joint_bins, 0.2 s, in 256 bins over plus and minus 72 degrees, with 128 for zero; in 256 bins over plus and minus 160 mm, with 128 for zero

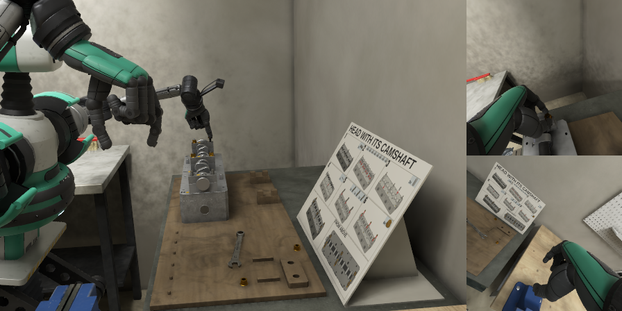R joints 103 87 -38 120 -81 108 -146, 348 -347 1215, 0 0 -100, 100 1 0, 30, tips 15 16 125, 15 78 126, 6 44 74, -10 40 66, -22 39 59. L joints 113 90 -94 108 49 -102 115, 455 563 1023, 29 10 -95, 17 -98 -5, 2, tips 16 -34 124, 16 -58 125, 7 -44 65, -10 -42 58, -22 -40 53. Torso joints 220. Base. Camera 461 -945 1341, 5 97 -26, 100 -6 -5

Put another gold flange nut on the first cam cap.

128 128 128 128 128 128 128 81 128 128 128 128 128 128 128 128 128 128 128 128 128 128 128 127 127 128 128 128 128 130 0 128 128 128 128 128 128 128 128 128 128 128 128 128 128 128 128 128 128 128
